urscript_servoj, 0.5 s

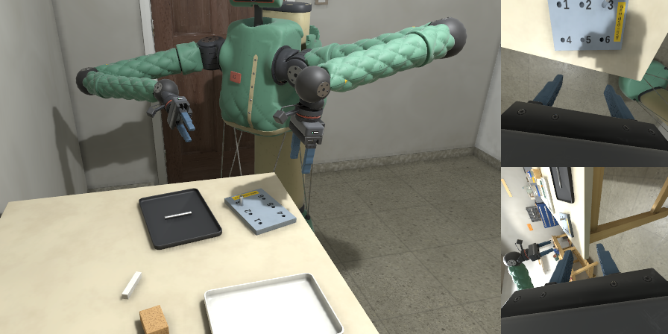R joints 78 39 -82 132 -130 40 -58, 592 123 91, 31 83 -46, -8 -46 -89, 44. L joints -9 110 8 111 111 -77 -14, 626 576 134, 5 -9 -100, -59 -80 4, 76. Torso joints 477. Camera 1512 1107 622, -70 -55 -44, -62 79 0
servoj([1.3657, 0.6729, -1.4396, 2.3089, -2.2665, 0.7021, -1.0060]) # right
rq_move(154) # right
servoj([-0.1605, 1.9183, 0.1443, 1.9352, 1.9399, -1.3425, -0.2500]) # left
rq_move(79) # left
set_torso([0.477])

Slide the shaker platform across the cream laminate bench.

servoj([1.0178, 0.6281, -1.3180, 2.3055, -2.7589, 0.5817, -0.8271]) # right
servoj([-0.4195, 2.0700, 0.2673, 1.8505, 1.9977, -1.2311, -0.4164]) # left
